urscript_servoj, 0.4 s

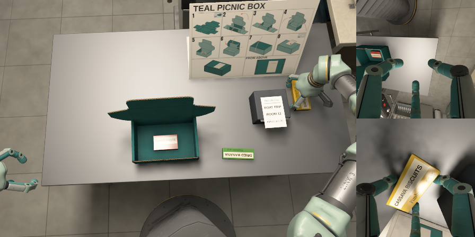R joints 75 81 -112 61 -91 67 77, 330 -699 15, 0 0 -100, 49 87 0, 82, tips 0 -52 147, 42 24 146, -41 24 146. L joints 107 42 -100 90 -100 100 106, 534 204 288, 0 -21 -98, 0 98 -21, 60, tips 0 38 147, 33 -19 147, -33 -19 147. Torso joints 464. Base. Camera 278 -121 1016, 22 -14 -97, -54 -84 0
servoj([1.3080, 1.4080, -1.9490, 1.0626, -1.5854, 1.1685, 1.3376]) # right
rq_move(107) # right
set_thumb([0.000, -0.052, 0.147]) # right
set_index([0.042, 0.024, 0.146]) # right
set_middle([-0.041, 0.024, 0.146]) # right
servoj([1.8588, 0.7337, -1.7371, 1.5765, -1.7517, 1.7380, 1.8566]) # left
rq_move(147) # left
set_thumb([0.000, 0.038, 0.147]) # left
set_index([0.033, -0.019, 0.147]) # left
set_middle([-0.033, -0.019, 0.147]) # left
set_torso([0.464])
set_base([0.000, 0.000, 0.0000])

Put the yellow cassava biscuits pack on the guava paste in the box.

rq_move(123) # right
set_thumb([0.000, -0.051, 0.147]) # right
set_index([0.034, 0.020, 0.147]) # right
set_middle([-0.039, 0.022, 0.146]) # right
rq_move(146) # left
set_index([0.034, -0.019, 0.147]) # left
set_middle([-0.032, -0.019, 0.147]) # left
